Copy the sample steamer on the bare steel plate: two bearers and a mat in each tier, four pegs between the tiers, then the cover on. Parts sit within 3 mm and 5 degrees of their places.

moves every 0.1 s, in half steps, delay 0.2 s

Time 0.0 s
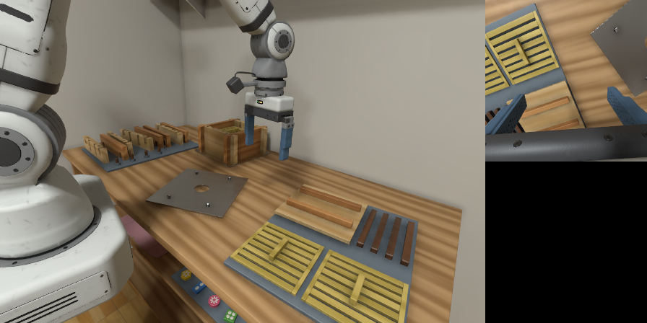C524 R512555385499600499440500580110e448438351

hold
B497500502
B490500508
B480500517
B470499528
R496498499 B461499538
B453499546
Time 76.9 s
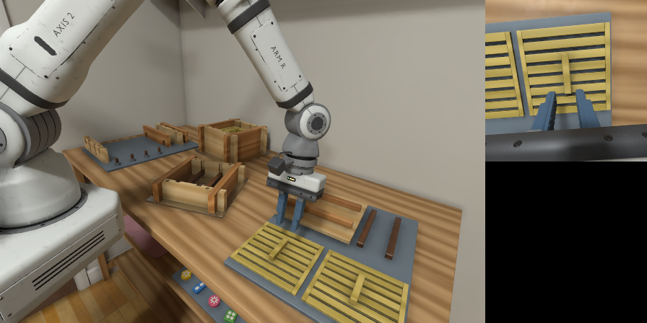C524 R523590358490599488420499560026e469460359

R491544491
R498536498
R500526500
R500514500
hold
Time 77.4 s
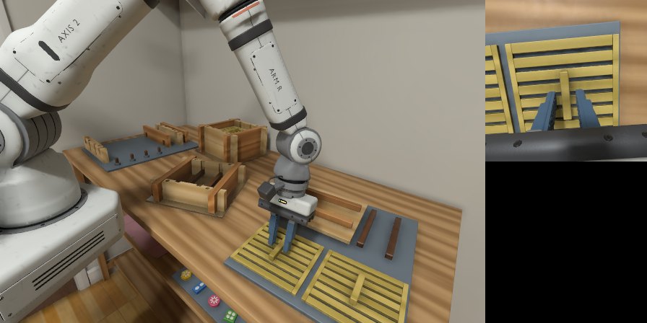C524 R520601355490599488420499560026e474465357

R500500500
hold
R500498500500500500474
hold
R500500500
hold
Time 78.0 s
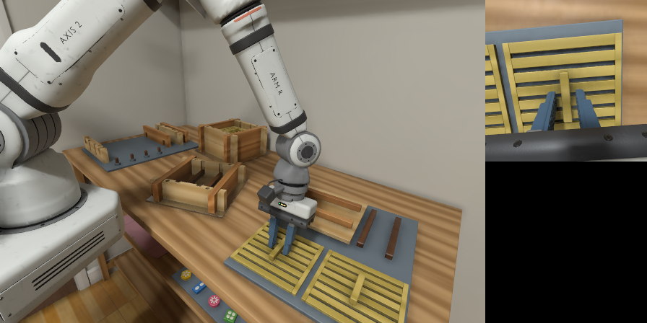C524 R520601355490599488420499560019e474465357

hold
hold
R500496500
R497472506
R488446518
R467432543500496500500
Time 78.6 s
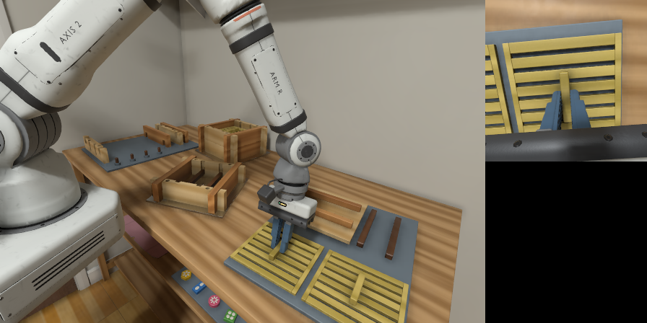C524 R519601355490599488420499560011e474465357

R446432569500492500500
R435444589500490500500
R430458596500488500500
R426472598500486502500
R424480601500486502500
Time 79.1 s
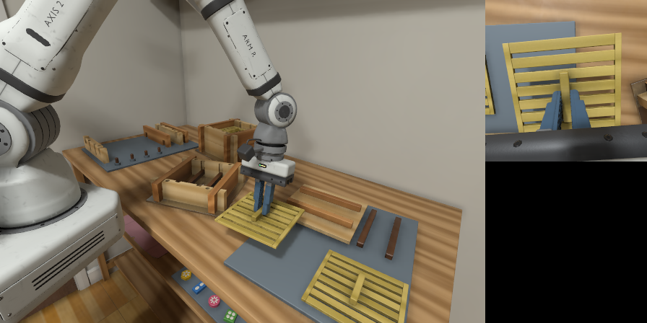C524 R506584373492599487416500554011e457451366

R424486603500486502500
R424490603502486502500
R424494603502486502500
R424496603502488500500
R424500601500488500500
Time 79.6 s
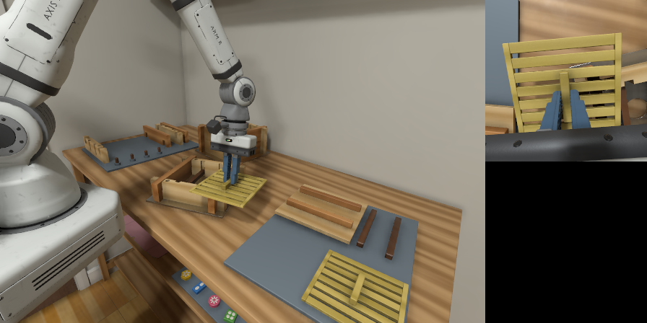C524 R487581399493599486410500543011e445446378

R428506596500488502500
R437508587500488502500
R447508573502490502500
R461508555502492500500
R473508538
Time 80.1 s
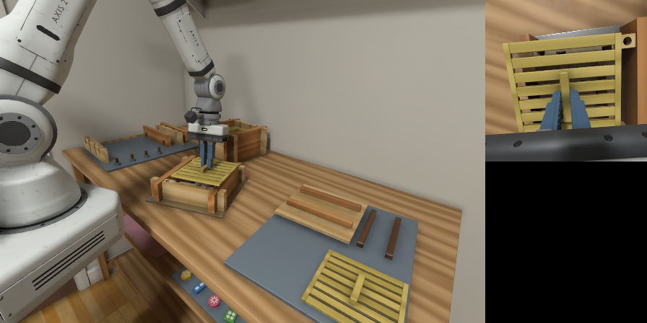C524 R470581422495599485406500533011e436447390

R486506520500498502500
hold
hold
R500498500
R500500500
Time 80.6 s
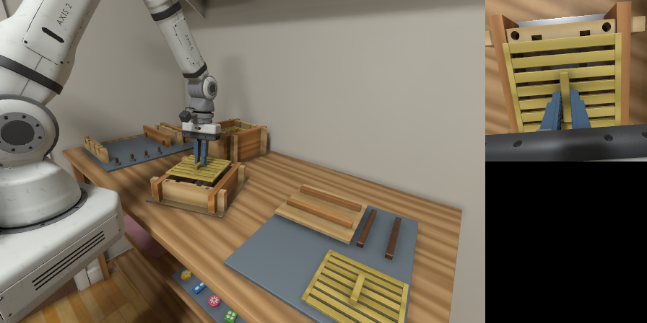C524 R466583427495599485405500531011e435448394

R500510500
R500520500
R500524500
R500524500
R500530500
R500536500
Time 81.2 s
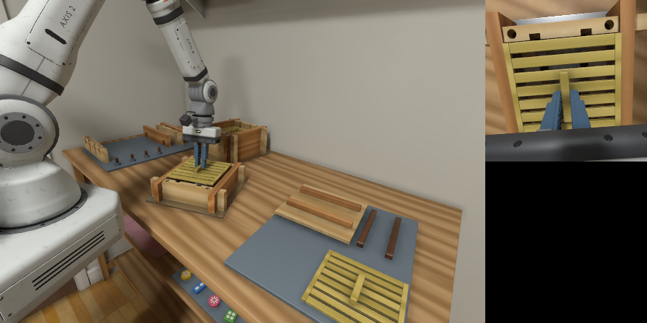C524 R466587427495599485405500531011e437451396

R500536500
R500528500
R500514500
hold
hold
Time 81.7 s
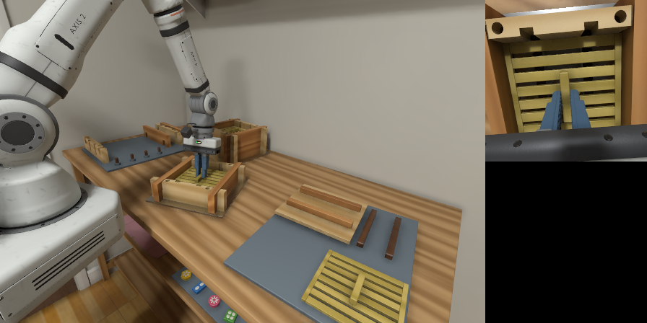C524 R466595427495599485405500531011e441455400

R500502498500500500513
hold
hold
R500500500
hold
hold
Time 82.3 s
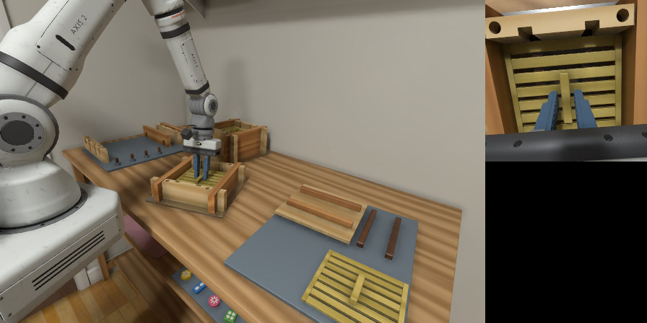C524 R466595427495599485405500531024e441455401

R500470500
R498436502
R485406508
R468396520502498500500
R439416542
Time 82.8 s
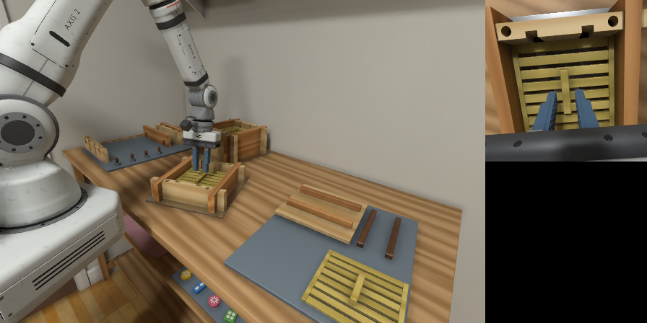C524 R465584428495599485405500531024e435449395

R413446560504498498500
R398478572504498498500
R395498574506498499500
R392514572506498501500
R392524572506498499500
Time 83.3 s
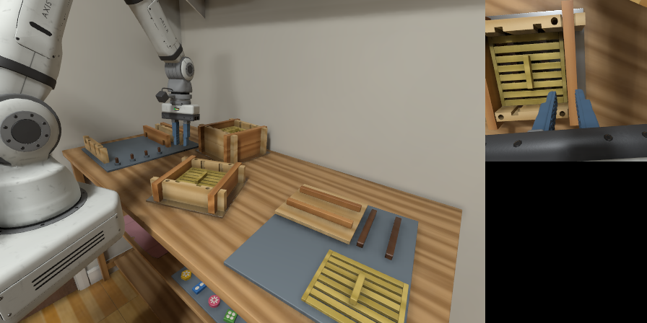C524 R447571441497599488404501529024e422443391

R393530574506498499500
R395534574506498499500
R396536572508498501500
R396538570508498501500
R396538570506498499500
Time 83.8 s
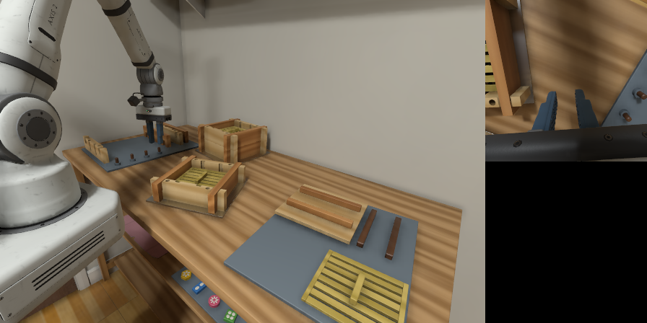C524 R420578459499600493404501528024e411447403

R400536569506496499500
R411532562
R426526552506498499500
R443520540
R459512527
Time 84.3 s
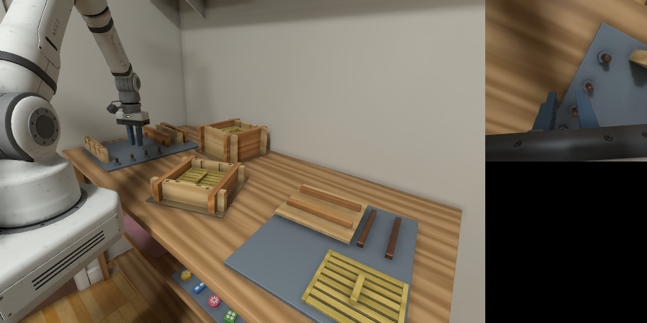C524 R395586476500600497403501525024e398456416

R479506513502500502500
R493502505
hold
hold
R500518498
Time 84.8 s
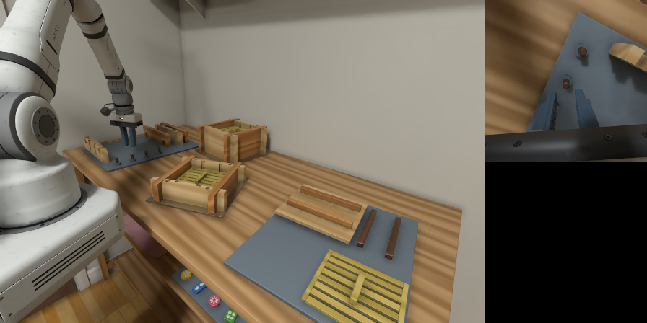C524 R388588481500600499403500525024e393460420

R500534498
R500544498
R500540500
R500534500
R500524500
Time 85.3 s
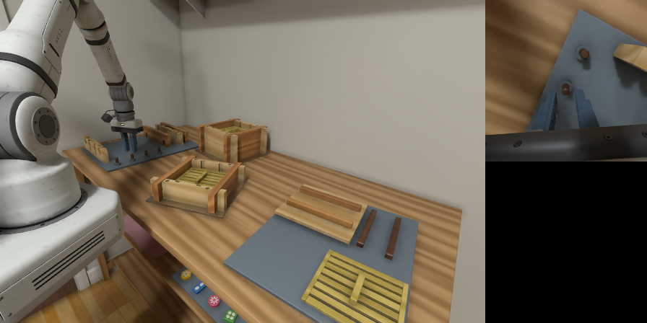C524 R388596481500600499403500525024e393464424

R500514500
hold
hold
hold
R500498500500500500476
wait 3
